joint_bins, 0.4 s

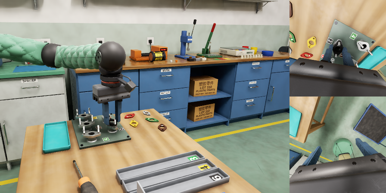R joints 83 30 -68 116 -88 110 -95, 641 -12 243, 0 0 -100, 0 -100 0, 110. L joints 70 45 -65 81 74 -100 -1, 901 373 51, -3 2 -100, -55 -84 0, 31. Torso joints 585. Camera 1257 -230 353, -35 88 -31, 93 37 1

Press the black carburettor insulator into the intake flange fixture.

128 128 128 128 128 128 128 255 125 130 130 131 127 134 128 0 128
